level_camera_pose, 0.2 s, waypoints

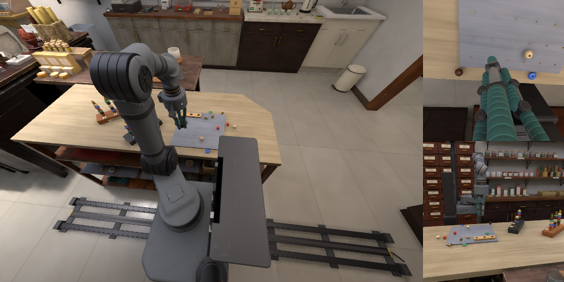R -153 543 497, 1 100 1, 71 -1 70, 19. Camera 661, 0 81 59, 100 0 0
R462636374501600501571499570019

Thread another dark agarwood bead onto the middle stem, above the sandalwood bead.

R450632377500600501571499570010
